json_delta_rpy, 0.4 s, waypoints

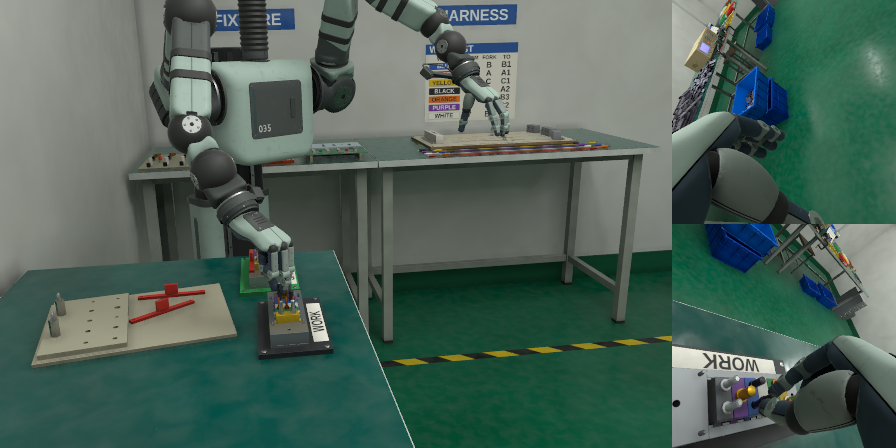R 571 -331 70, 9 2 -100, 98 20 9, 0, tips 13 32 105, 14 48 105, 6 37 58, -8 35 52. L 481 289 235, 0 0 -100, -100 0 0, 81, tips 13 10 103, 18 -89 104, 3 -89 105, -11 -90 102. Base. Camera 1299 -836 416, -73 63 -27, 66 75 -3

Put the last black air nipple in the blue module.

{"right": {"position": {"x": 0.0, "y": 0.0, "z": -2.0}, "rotation": {"roll": 0.3, "pitch": 0.8, "yaw": 0.1}, "grip": 0.01, "thumb": {"thumb_x": -0.1, "thumb_y": 2.8, "thumb_z": -1.0}, "index": {"index_x": -0.3, "index_y": -2.6, "index_z": -0.9}, "middle": {"middle_x": 0.0, "middle_y": 0.0, "middle_z": -0.1}, "ring": {"ring_x": 0.0, "ring_y": 0.3, "ring_z": -0.1}}, "left": {"position": {"x": -0.3, "y": -0.3, "z": 0.2}, "rotation": {"roll": 0.0, "pitch": -0.1, "yaw": 0.0}}, "base": {"forward": 0.1, "left": -0.2, "turn_left": 0.0}}
